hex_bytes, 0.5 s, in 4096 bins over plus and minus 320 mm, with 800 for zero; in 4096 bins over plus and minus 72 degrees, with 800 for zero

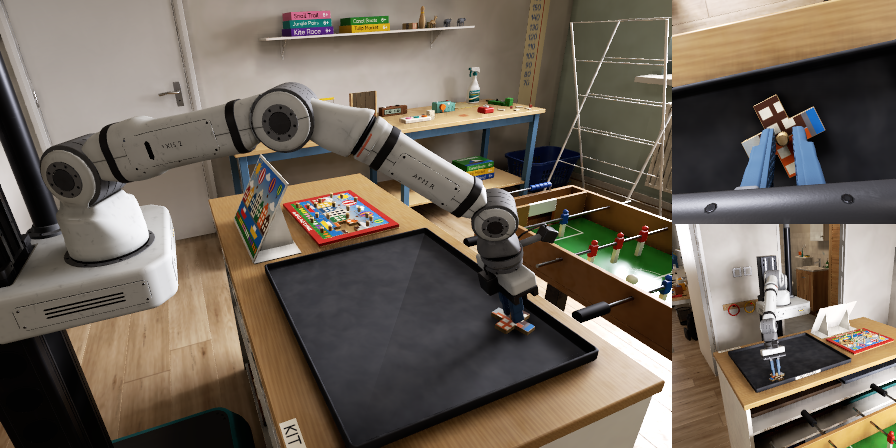R 311 504 646, 29 95 8, 25 0 -97, 15. Base. Camera 536, -2 42 91, 100 5 0

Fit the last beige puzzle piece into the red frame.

80E7FD7C5800800800FF2800800800
